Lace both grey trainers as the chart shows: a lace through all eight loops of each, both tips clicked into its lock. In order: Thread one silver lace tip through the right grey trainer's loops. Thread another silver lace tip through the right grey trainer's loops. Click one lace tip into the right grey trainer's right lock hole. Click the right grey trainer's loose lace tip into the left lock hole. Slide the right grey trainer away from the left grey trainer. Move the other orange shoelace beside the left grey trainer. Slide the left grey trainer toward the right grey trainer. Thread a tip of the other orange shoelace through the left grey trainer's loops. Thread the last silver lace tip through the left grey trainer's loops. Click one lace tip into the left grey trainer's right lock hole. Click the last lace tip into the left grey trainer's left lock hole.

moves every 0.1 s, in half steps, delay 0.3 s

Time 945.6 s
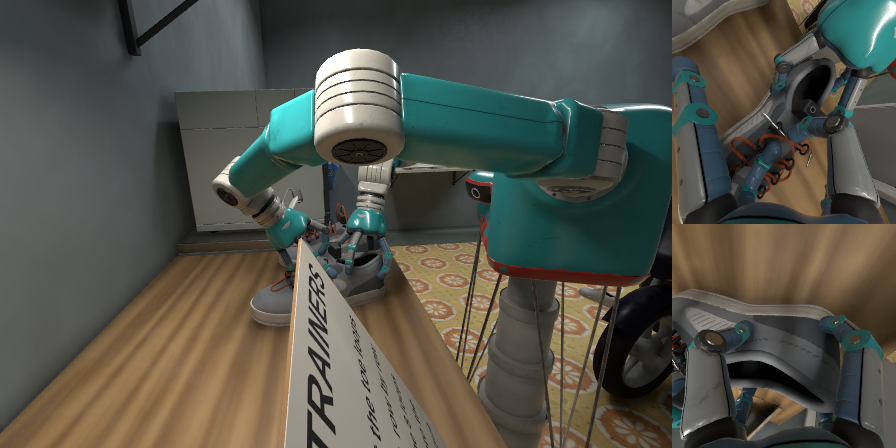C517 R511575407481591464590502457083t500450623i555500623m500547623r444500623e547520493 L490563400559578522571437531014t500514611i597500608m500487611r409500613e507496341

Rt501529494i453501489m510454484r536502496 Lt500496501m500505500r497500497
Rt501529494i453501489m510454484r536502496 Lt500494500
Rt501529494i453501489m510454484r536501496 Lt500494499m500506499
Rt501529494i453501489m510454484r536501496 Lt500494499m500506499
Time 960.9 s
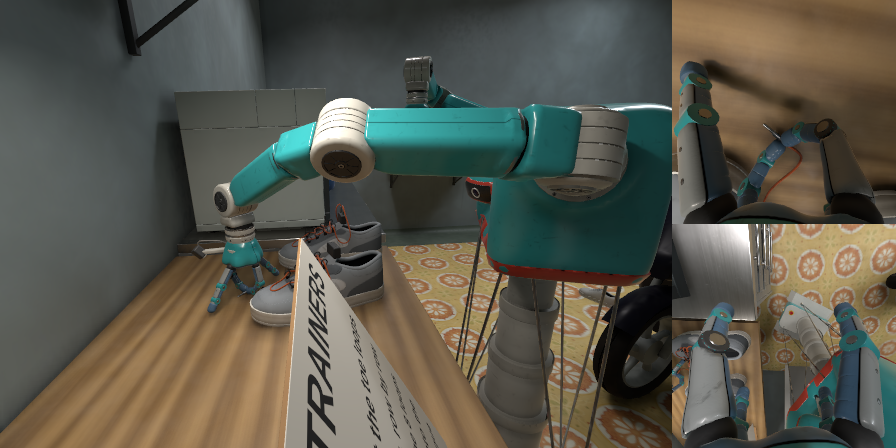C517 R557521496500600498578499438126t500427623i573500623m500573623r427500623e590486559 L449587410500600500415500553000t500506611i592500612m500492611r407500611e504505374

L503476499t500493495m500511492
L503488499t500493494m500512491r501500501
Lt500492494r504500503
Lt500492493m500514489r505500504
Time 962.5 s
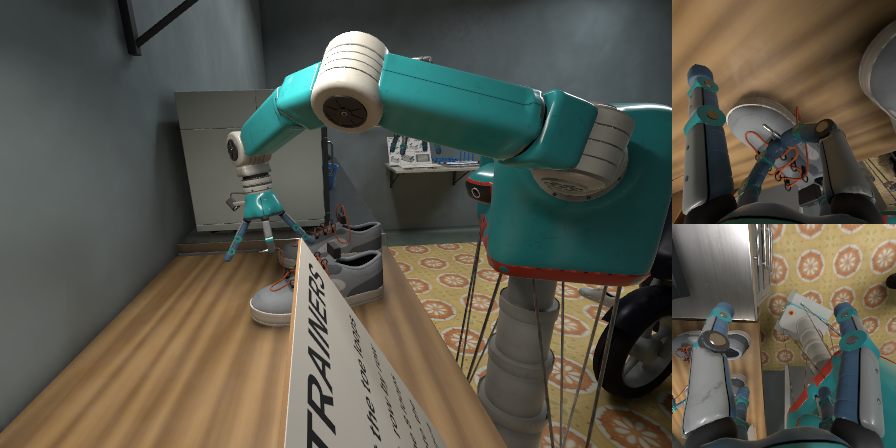C517 R557521496500600498578499438126t500427623i573500623m500573623r427500623e590486559 L467560408516598489484513598000t500505611i589500615m500493611r415500617e507486365

L568428495495588479500t500485486i498500501m500523478r501500501
L568428495496588477500m500523477r503500502
L568428495496588477500e522460491
L561438496489584483500t500484484i496500502m500524475r502500501e523460502
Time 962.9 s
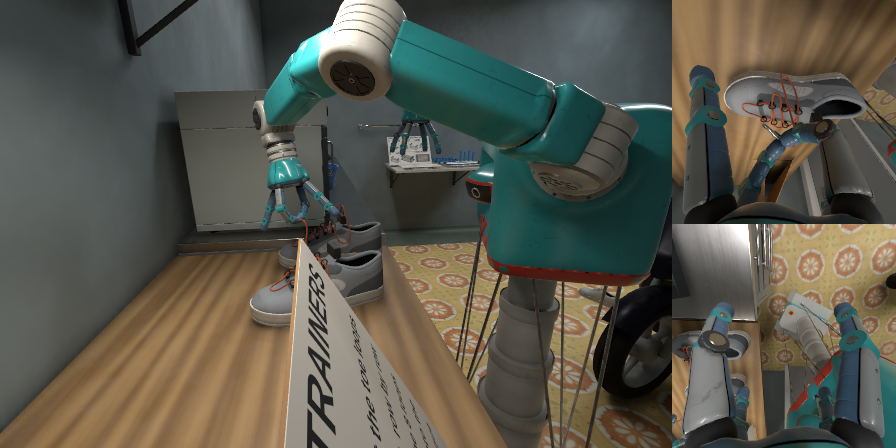C517 R557521496500600498578499438126t500427623i573500623m500573623r427500623e590486559 L484543406519594472558512581000t500505611i588500616m500493611r413500616e512474362

L552452497480578491500i495500503m500525475r502500501e520468516
L535476502470570502500t500483483i494500503m500525474r503500501e520468539
L519496505464562512500i495500503r504500502e529462561
L513508505459558519500i495500502r504500502e539456574
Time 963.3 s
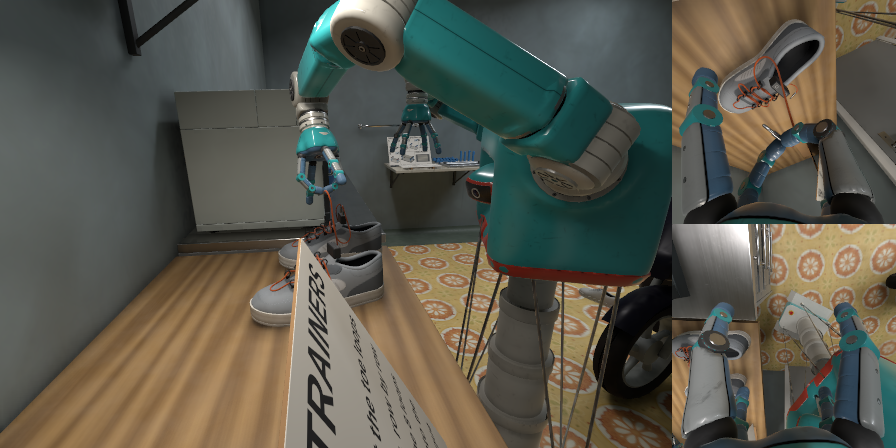C517 R557521496500600498578499438126t500427623i573500623m500573623r427500623e590486559 L497529405508590457595506529000t500505611i584500617m500493611r416500618e516466362

L513510505458556523500i496500502r505500503e537468573
L513510505458556523500e531482568
L512512502458556523500
L510512502460556524500e532490565
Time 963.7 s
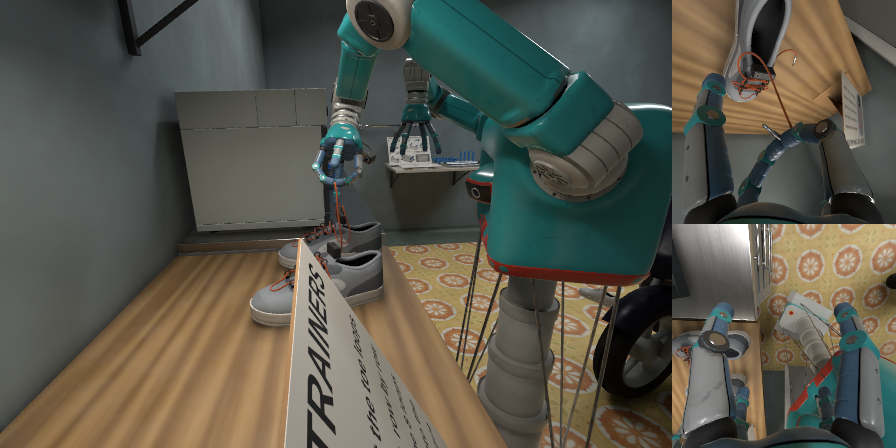C517 R557521496500600498578499438126t500427623i573500623m500573623r427500623e590486559 L500528405480577439598515486000t500505611i579500620m500493611r419500619e521460372

L510512502460556522500e544488571
L512510502460556522500e543496571
L513510500460554522500
L509518499463552521500
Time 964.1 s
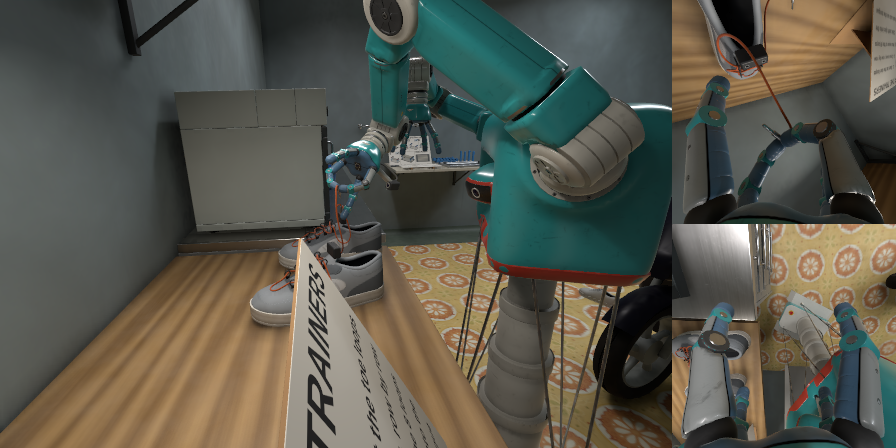C517 R557521496500600498578499438126t500427623i573500623m500573623r427500623e590486559 L501531406437545437576519437000t500505611i576500622m500493611r423500622e531456390

L505526498466544518500
L503538499477530511500e484556543
L503548499489516507500e455572520
L499544497497506503500e452566504
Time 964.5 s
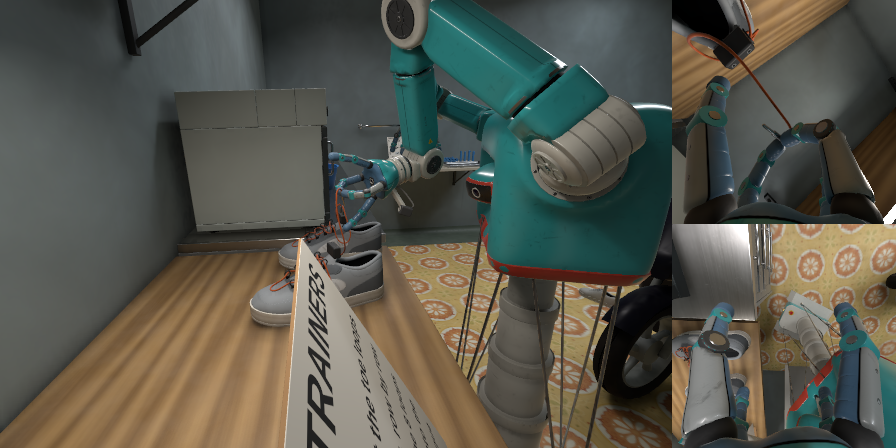C517 R557521496500600498578499438126t500427623i573500623m500573623r427500623e590486559 L502533406413520456547508412000t500505611i576500622m500493611r423500622e535458400

L499530497e468546499
L503512499e485522499
hold
hold
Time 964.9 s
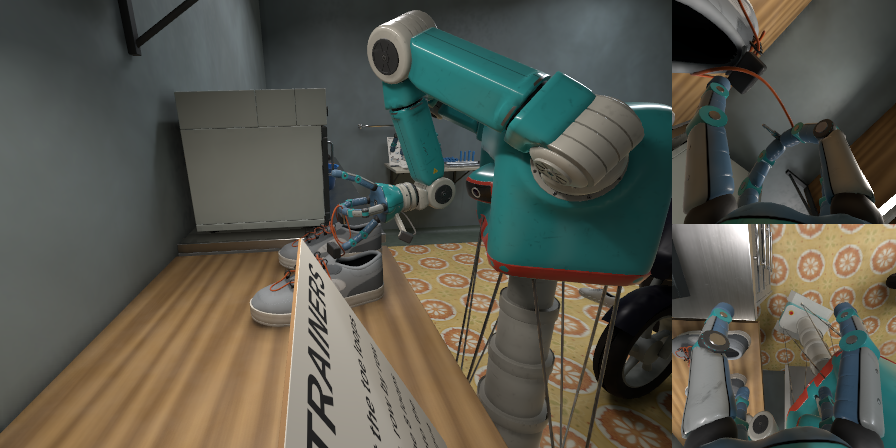C517 R557521496500600498578499438126t500427623i573500623m500573623r427500623e590486559 L502543406406511468533500405000t500505611i576500622m500493611r423500622e529471406

L500498500
hold
hold
L497500497
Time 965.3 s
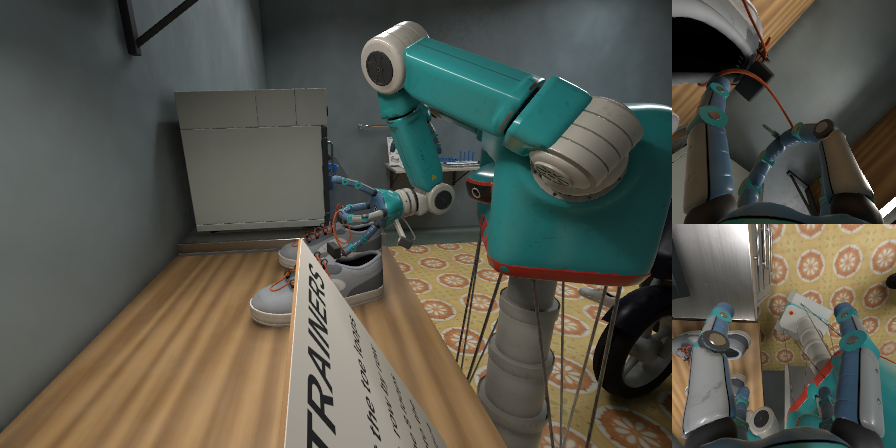C517 R557521496500600498578499438126t500427623i573500623m500573623r427500623e590486559 L502544407406510468533500405000t500505611i576500622m500493611r423500622e527473406

L491504495
L483510489
L477512487e497506501
L477514487e499504502
L482510491
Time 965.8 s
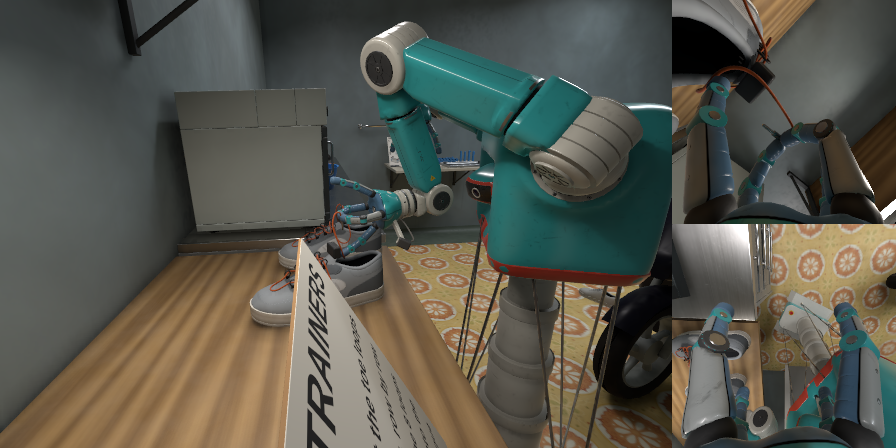C517 R557521496500600498578499438126t500427623i573500623m500573623r427500623e590486559 L501545406406510468533500405000t500505611i576500622m500493611r423500622e527474406

L488508493
L491504495
hold
hold
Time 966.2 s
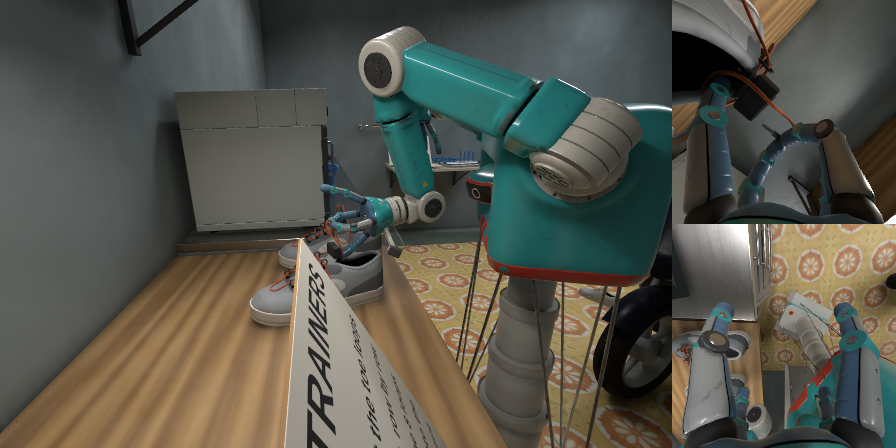C517 R557521496500600498578499438126t500427623i573500623m500573623r427500623e590486559 L496548404406510467533500405000t500505611i576500622m500493611r423500622e526475405

hold
hold
hold
hold
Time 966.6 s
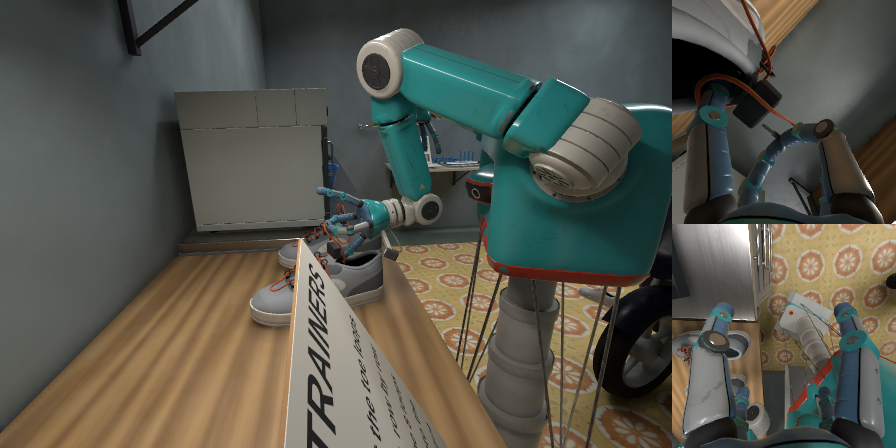C517 R557521496500600498578499438126t500427623i573500623m500573623r427500623e590486559 L495549403406511467533500405000t500505611i576500622m500493611r423500622e525476405

L502498501
L502498501500502500500
L502500501
L502504501
L502506501
L502506501
L502506501
L504506501
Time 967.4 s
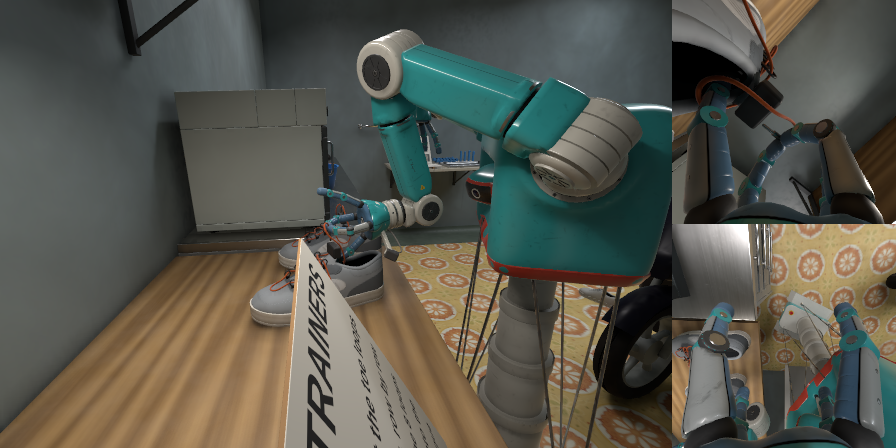C517 R557521496500600498578499438126t500427623i573500623m500573623r427500623e590486559 L495550403406511468532500405000t500505611i575500622m500493611r423500622e525477406

hold
hold
hold
hold
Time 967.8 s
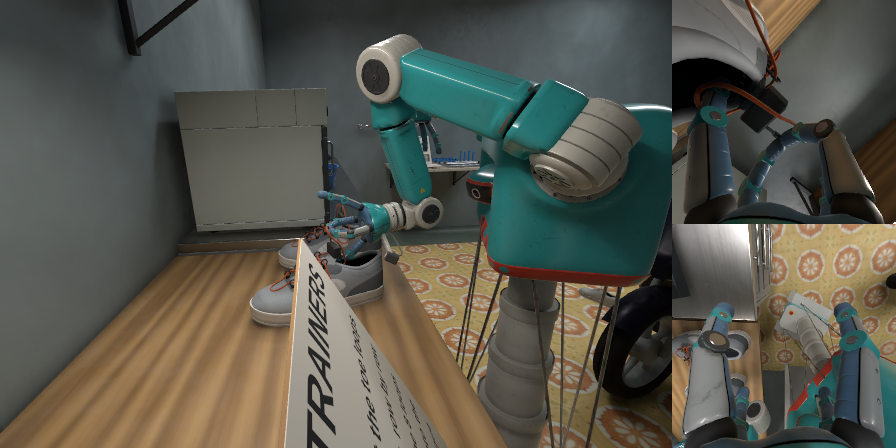C517 R557521496500600498578499438126t500427623i573500623m500573623r427500623e590486559 L495551403406510468532500405000t500505611i575500622m500493611r423500622e525478406

L504504501
L504508501
L504512501
L504512501
L504516501e489520500
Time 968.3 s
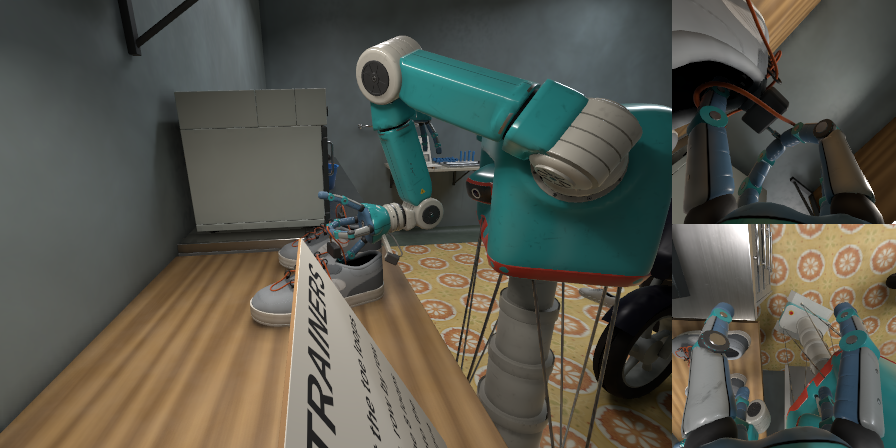C517 R557521496500600498578499438126t500427623i573500623m500573623r427500623e590486559 L495552403406510468532500405000t500505611i576500622m500493611r423500622e525479407

L502518501e486524497
L502516501e489520496
hold
hold
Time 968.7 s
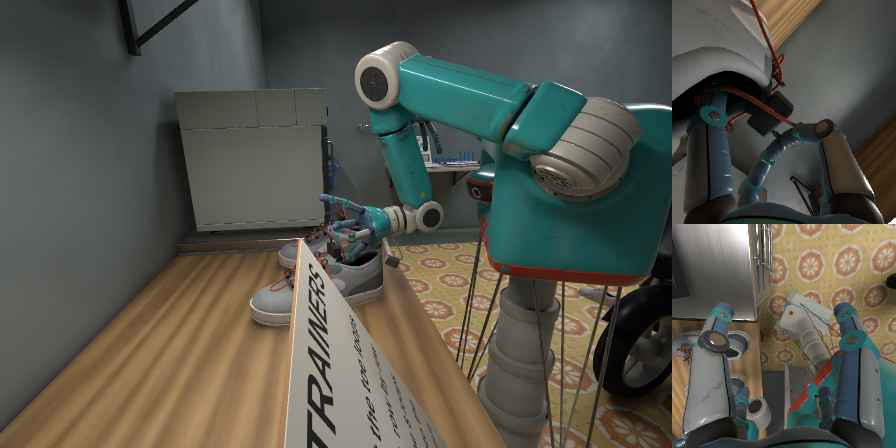C517 R557521496500600498578499438126t500427623i573500623m500573623r427500623e590485559 L495553404406509468532500405000t500505611i576500622m500493611r423500622e523481406

hold
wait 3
L502502501e506498506
L502494501e512488509
Le510490508
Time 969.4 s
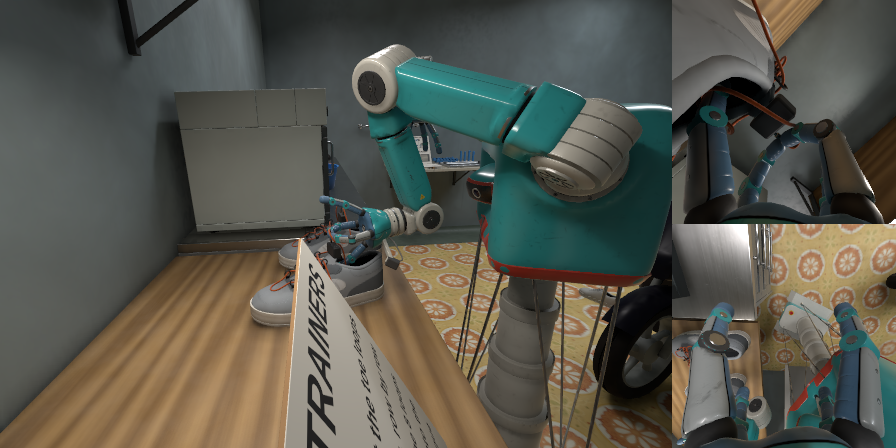C517 R557521496500600498578499438126t500427623i573500623m500573623r427500623e590486559 L495554404406509468532500405000t500505611i576500622m500493611r423500622e523482406

hold
hold
hold
L502500501
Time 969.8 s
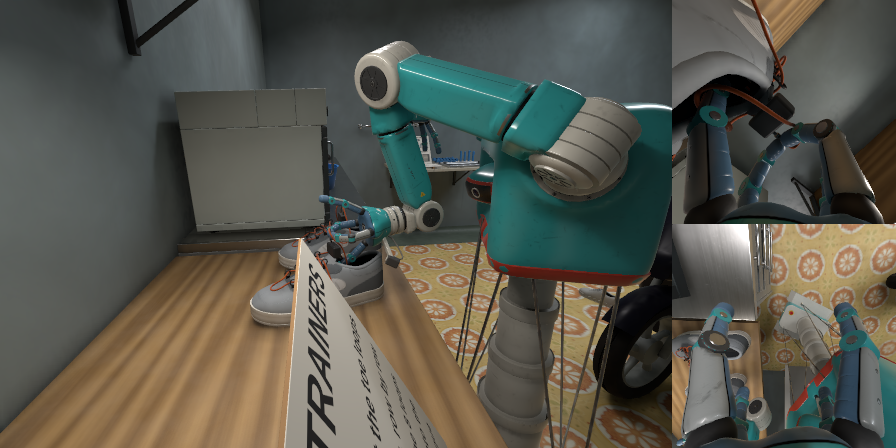C517 R557521496500600498578499438126t500427623i573500623m500573623r427500623e590486559 L495553404406510468532500405000t500505611i576500622m500493611r423500622e524480407

Lr499500499
L502502501t500488488i505500497m500519481r494500497
Lt500499496i512500493m500506493r486500491
Lt500507499i515500491m500496499r486500491
Lt500508500i514500491m500494500r489500492
Lt500507501i511500492m500492501r491500493
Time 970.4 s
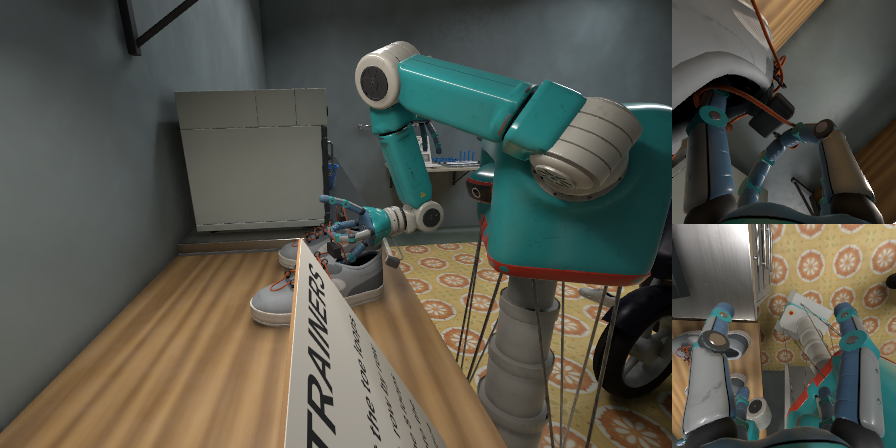C517 R557521496500600498578499438126t500427623i573500623m500573623r427500623e590486559 L495553404406510468532500405000t500505611i578500621m500493611r420500620e524480407

Lt500503501m500496501
hold
hold
L504494499e496502494
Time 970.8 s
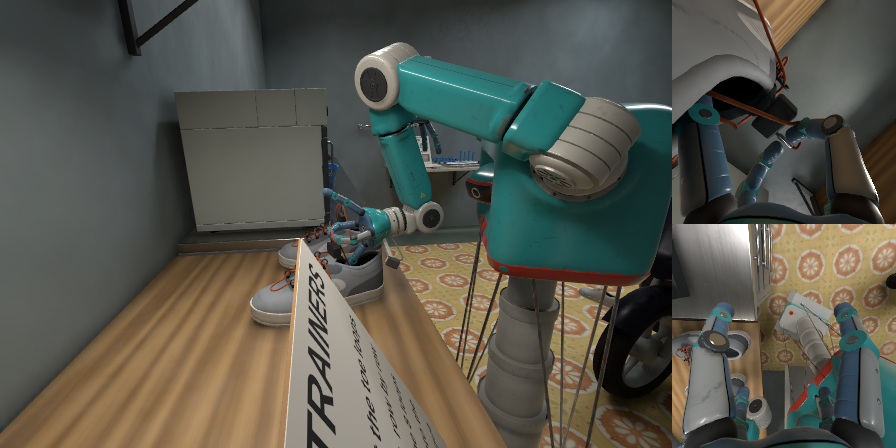C517 R557521496500600498578499438126t500427623i573500623m500573623r427500623e590486559 L495554404406511468532500405011t500513611i593500611m500488611r407500611e524480407

L512490502e493502491
L519482505
L525470507
L527458508
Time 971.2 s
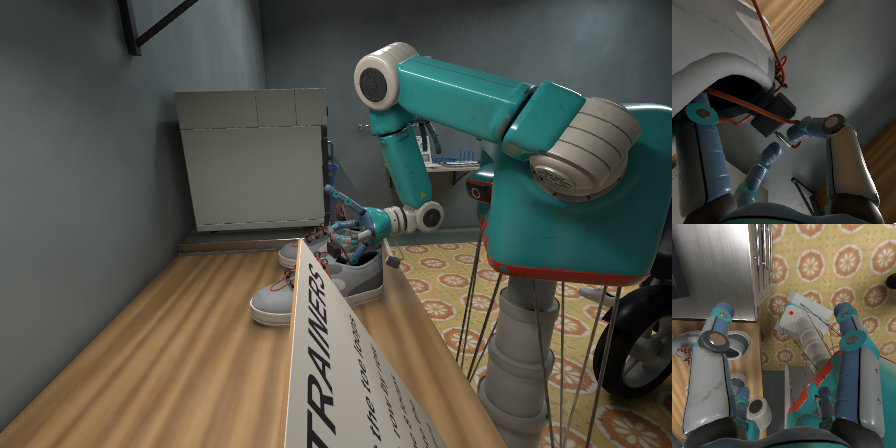C517 R557521496500600498578499438126t500427623i573500623m500573623r427500623e590486559 L496553404406511468532500405014t500514611i596500609m500487611r404500609e524480406

L523454506
L516462504
L509474503
L506484502
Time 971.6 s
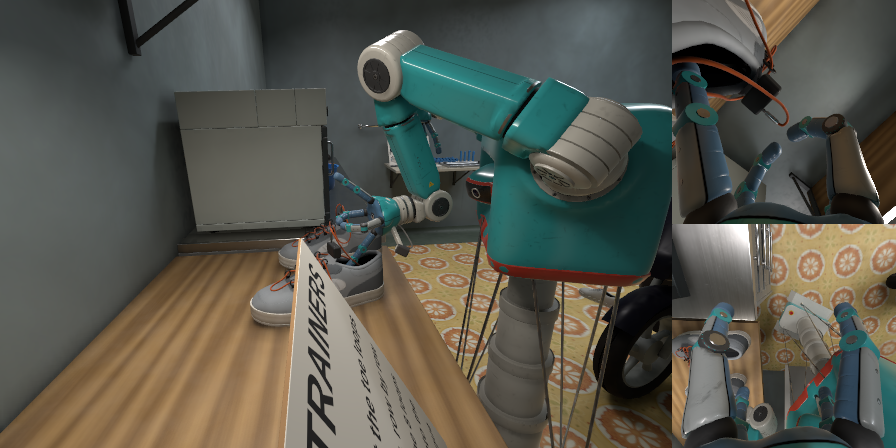C517 R557521496500600498578499438126t500427623i573500623m500573623r427500623e590486559 L501546406406511468532500405014t500514611i596500609m500487611r404500609e527474406

hold
hold
hold
hold
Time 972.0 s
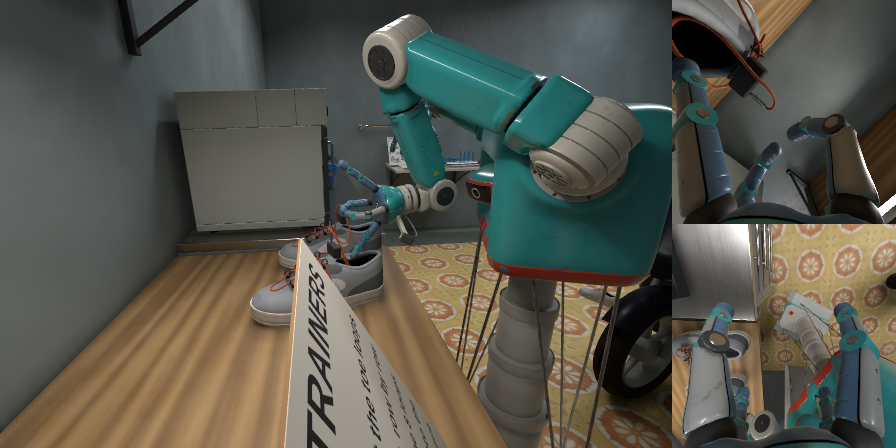C517 R557521496500600498578499438126t500427623i573500623m500573623r427500623e590486559 L503542406406511468532500405014t500514611i596500609m500487611r404500609e528471405

L496504499
L492512497
L489520496
L484526496
L486522497
L491516497
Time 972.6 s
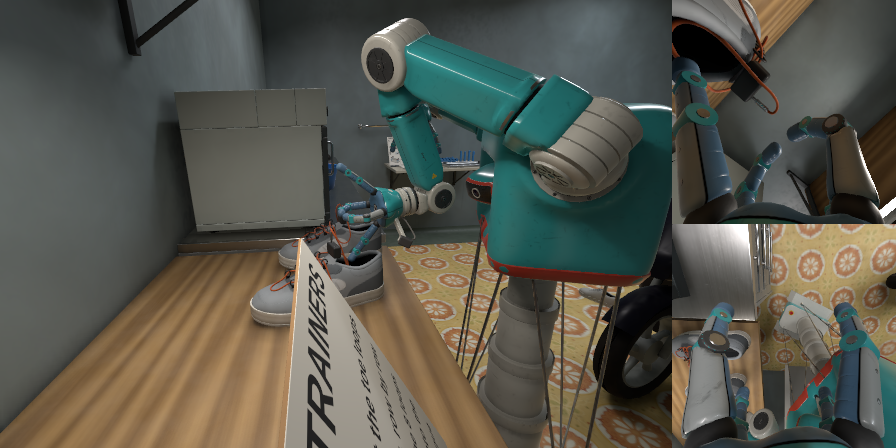C517 R557521496500600498578499438126t500427623i573500623m500573623r427500623e590486559 L501545406406511468532500405014t500514611i596500609m500487611r404500609e527474405

hold
hold
hold
hold
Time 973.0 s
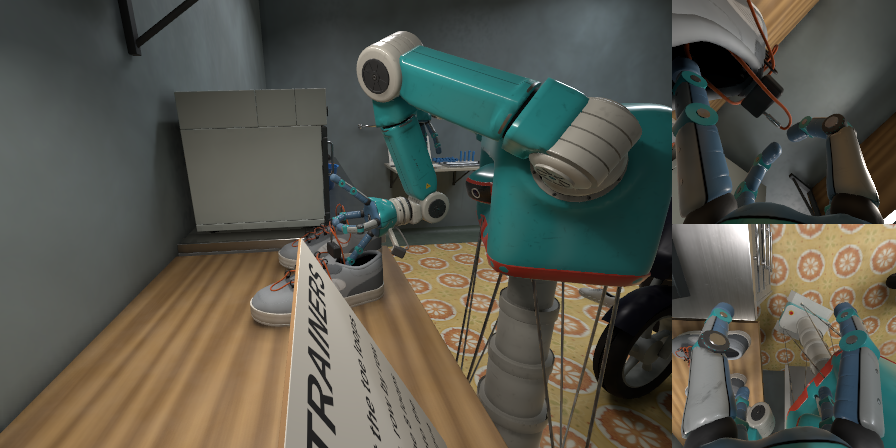C517 R557521496500600498578499438126t500427623i573500623m500573623r427500623e590486559 L498549405406510468532500405014t500514611i596500609m500487611r404500609e525477406

L495500496
L488500493e502498501
L486500493e504496501
L488498493
L493498495
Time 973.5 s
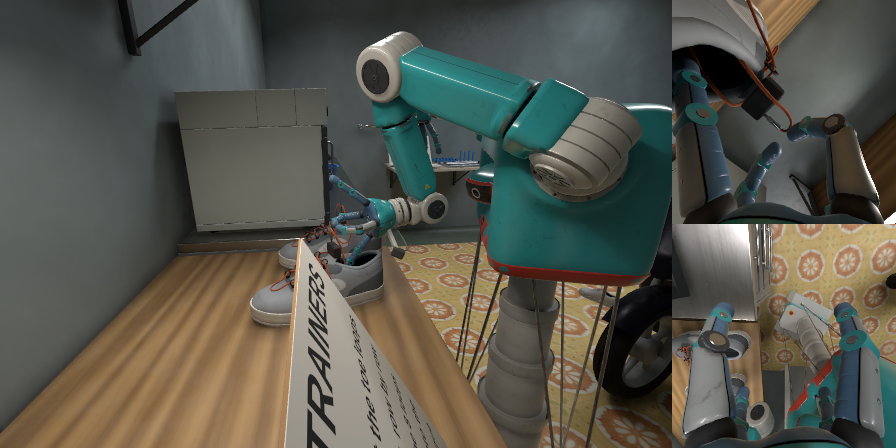C517 R557521496500600498578499438126t500427623i573500623m500573623r427500623e590486559 L498549405406511468532500405014t500514611i596500609m500487611r404500609e525477406

hold
hold
hold
Lt500495500m500505500
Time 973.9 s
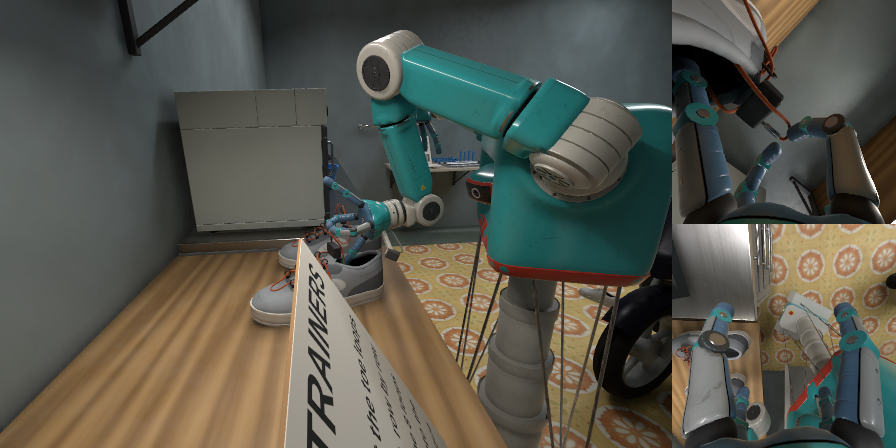C517 R557521496500600498578499438126t500427623i573500623m500573623r427500623e590486559 L495550404406511468532500405014t500514611i596500609m500487611r404500609e525476405

hold
Lt500495500m500505500
Lt500495500m500505500
Lt500495500m500505500
Lt500495500m500505500
Lt500494499m500506501
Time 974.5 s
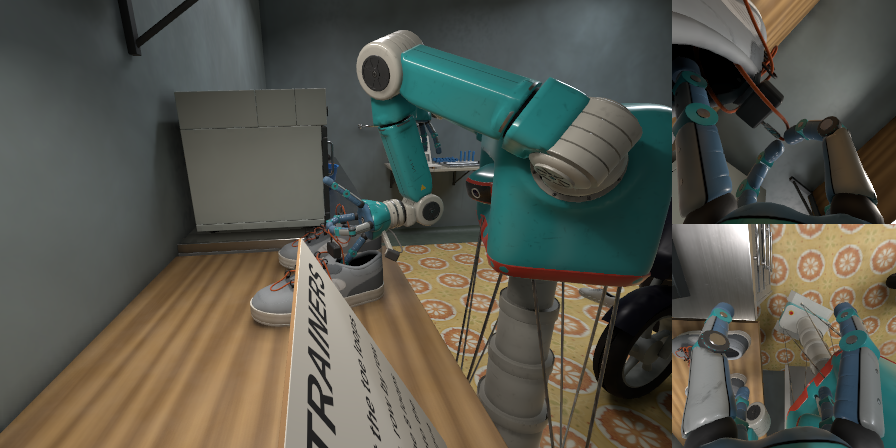C517 R557521496500600498578499438126t500427623i573500623m500573623r427500623e590486559 L495550404406511468532500405005t500509611i596500609m500491611r404500609e525476405

Lt500493499m500507501
Lt500494495m500508494
Lt500486487i498500502m500520482r503500502
Lt500481480i495500504m500527471r505500504
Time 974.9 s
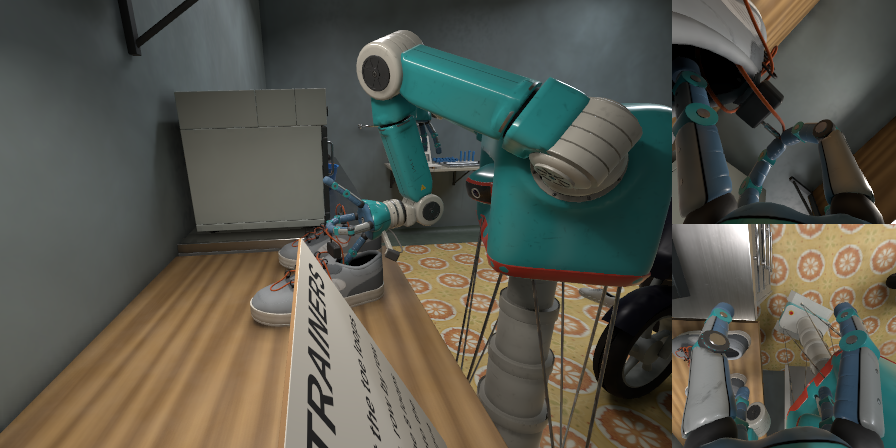C517 R557521496500600498578499438126t500427623i573500623m500573623r427500623e590486559 L495550404406511468532500405000t500505614i596500609m500494614r404500609e525476405

L500498500t500480479i493500505m500528469r505500504
L500500500t500481480i495500504m500527471r505500504
L502504501i495500504r505500504
L502508501t500484485i494500504m500524478r506500504
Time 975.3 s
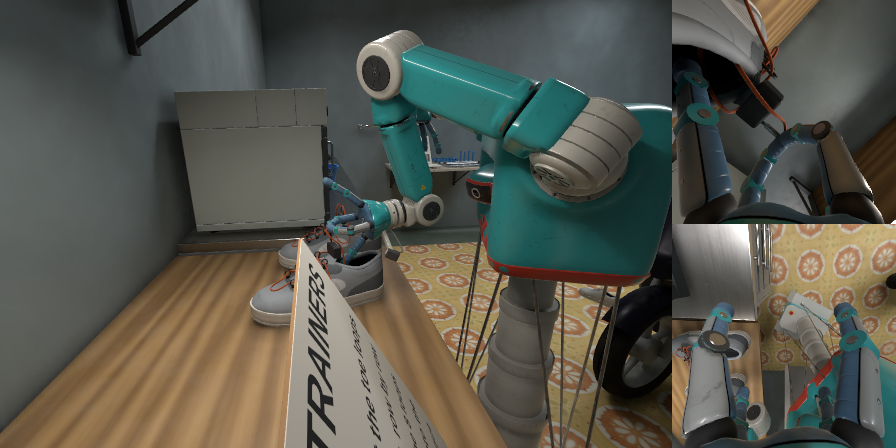C517 R557521496500600498578499438126t500427623i573500623m500573623r427500623e590486559 L495550404406511468532500405000t500503612i593500611m500497612r407500611e525476405

L503514499r506500504
L501516498t500482482i494500504m500526474r506500504
L501518498t500480479i494500503m500527470r506500503
Li494500503r506500503
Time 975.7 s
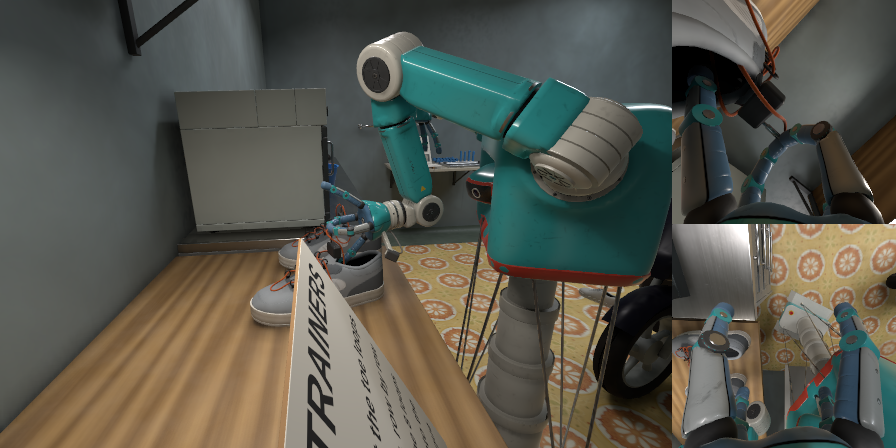C517 R557521496500600498578499438126t500427623i573500623m500573623r427500623e590486559 L495550404406510468532500405000t500503613i586500616m500496613r413500616e525477406

L503510499i496500502
Li496500502r505500502
L500510500
hold
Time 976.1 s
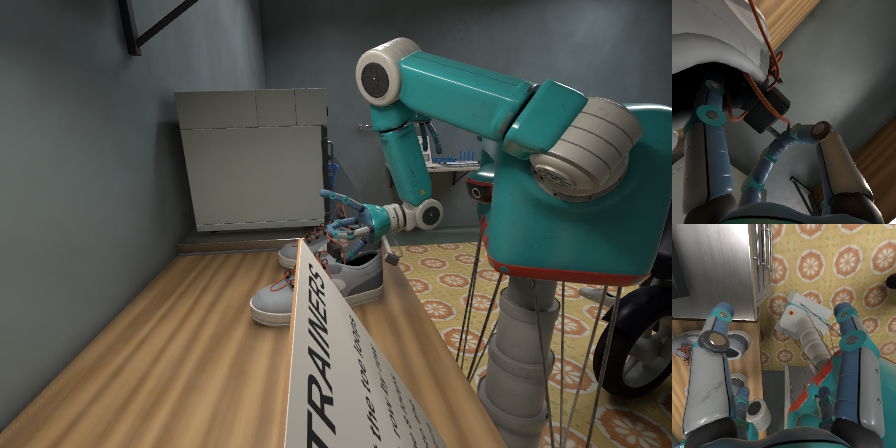C517 R557521496500600498578499438126t500427623i573500623m500573623r427500623e590486559 L495552404406510468532500405000t500503613i579500620m500496613r421500620e525479407

hold
hold
Li499500500
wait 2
L501502498
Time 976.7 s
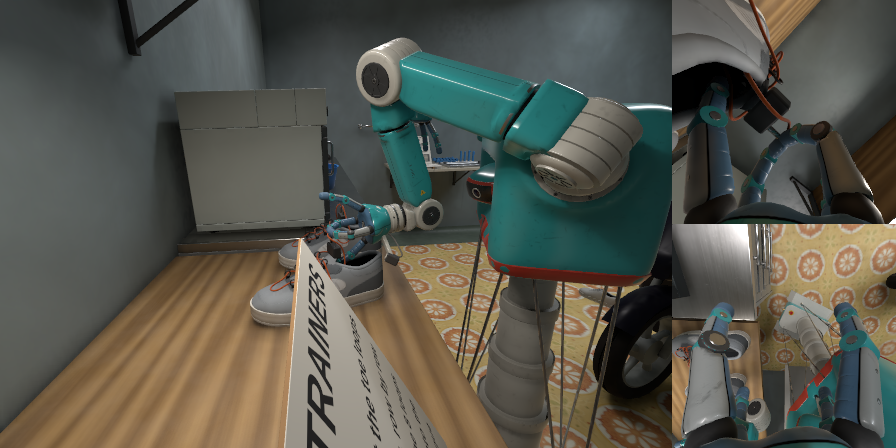C517 R557521496500600498578499438126t500427623i573500623m500573623r427500623e590486559 L495552404406509468532500405000t500503613i575500622m500496613r425500622e525479407

L501494498
hold
L500500500t500481480m500527471
Lt500487485i506500497m500520479r495500498
Lt500499494i514500492m500505492r489500494
Lt500508498i516500490m500492498r485500491
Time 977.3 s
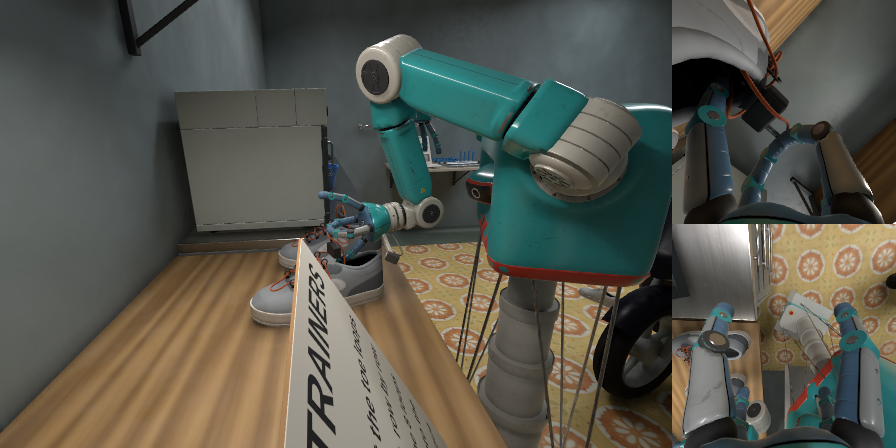C517 R557521496500600498578499438126t500427623i573500623m500573623r427500623e590486559 L495551404406511468532500405000t500503613i575500622m500496613r425500622e525478406

L503500499t500509499i514500491m500490499
Lt500509500i510500493m500490500r491500494
Lt500504501m500494501r494500495
Lt500501501i502500498m500498501r495500496
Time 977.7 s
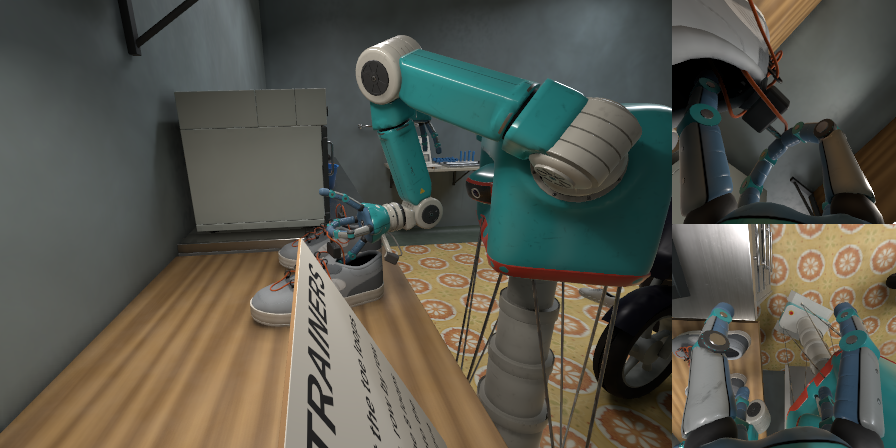C517 R557521496500600498578499438126t500427623i573500623m500573623r427500623e590486559 L495551404406510468532500405000t500506610i586500616m500495611r415500617e525478406

Lr496500497
L506496502t500499500m500501500
L511492504i503500498
L519484505i502500498e498496495
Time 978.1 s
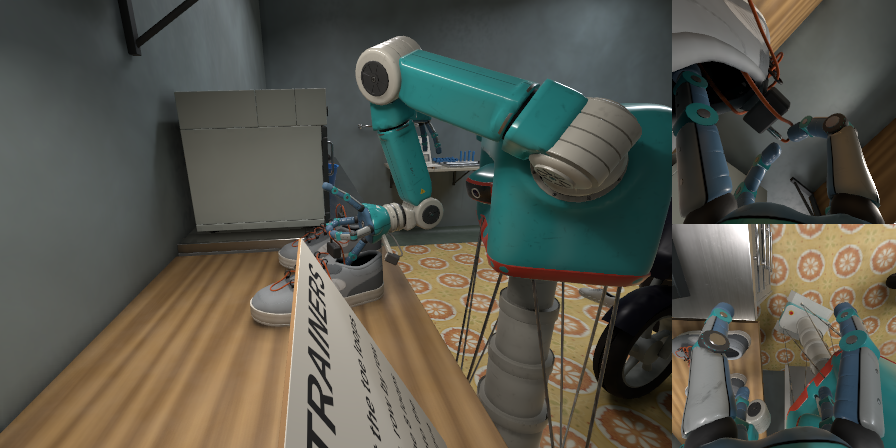C517 R557521496500600498578499438126t500427623i573500623m500573623r427500623e590486559 L495552404406511468532500405015t500514611i595500609m500486611r405500610e525478406

L523474506i502500498e499490491
L525466507e506478494
L523460506
L518466504e519472500
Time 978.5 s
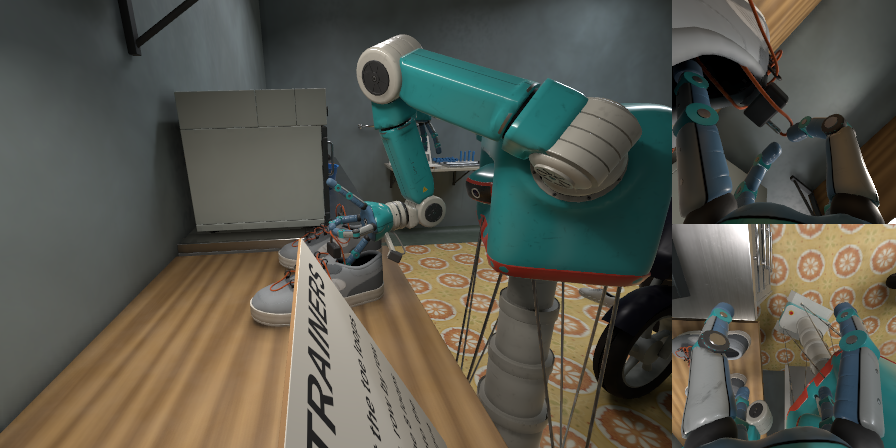C517 R557521496500600498578499438126t500427623i573500623m500573623r427500623e590486559 L498550405406511468532500405013t500513611i595500609m500487611r403500608e525477406

L510478502e518478504
L506488502e512488507
hold
hold
